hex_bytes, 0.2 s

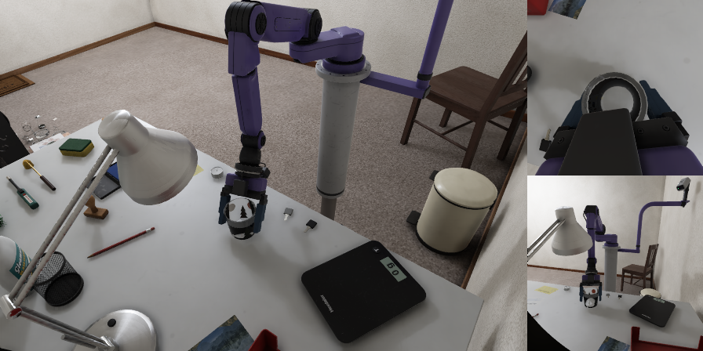R -101 635 530, -21 78 -58, -94 0 34, 85. Camera 674, -4 67 74, 100 6 0

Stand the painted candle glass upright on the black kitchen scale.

80080080080080080033C
